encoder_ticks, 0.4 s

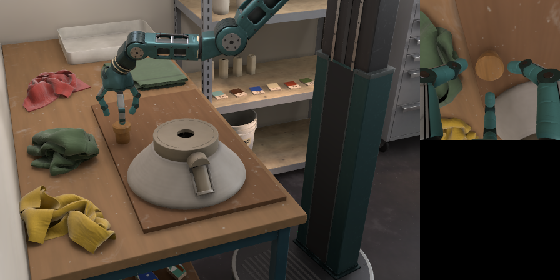R joints 28 35 58 -16 -55 -156, 559 -284 912, 0 0 -100, -67 74 0, 69, tips 0 -47 152, 35 20 152, -35 20 152. Torso joints 788. Base. Camera 1088 1117 1673, -45 -74 -50, -86 52 0
2368,2449,2704,1870,1418,278,69,0,-47,152,35,20,152,-35,20,152,788,0,0,2048

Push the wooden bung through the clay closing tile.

2368,2460,2633,1857,1475,300,70,0,-43,152,37,22,153,-38,22,152,788,0,0,2048
